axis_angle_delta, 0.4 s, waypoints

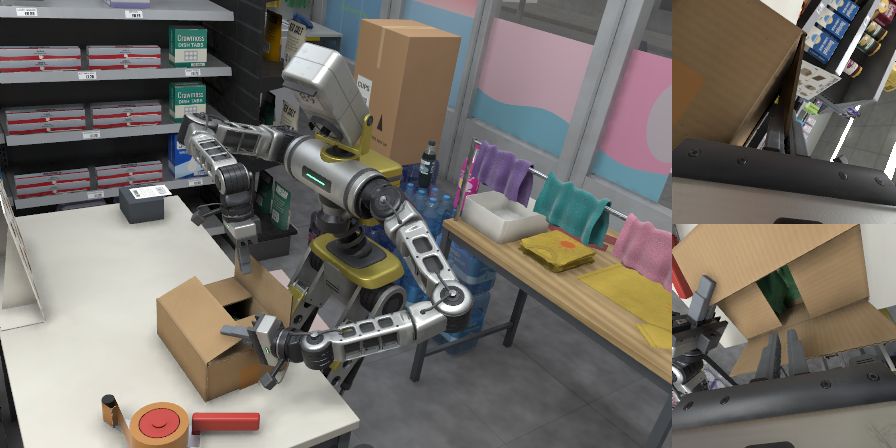R 387 112 212, -9 19 -98, -28 -95 -16, 10. L 483 205 130, 45 -87 -19, 35 -2 94, 3. Base. Camera 1046 1094 956, -61 -65 -46, -77 63 12

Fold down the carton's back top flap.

right position: -1.8 -0.5 2.3; rotation: 0.24 -0.13 -0.96 16.2
left position: 0.0 0.0 0.0; rotation: -0.42 -0.87 0.24 0.5; gripper: 0.0
base: 0.0 0.0 0.0
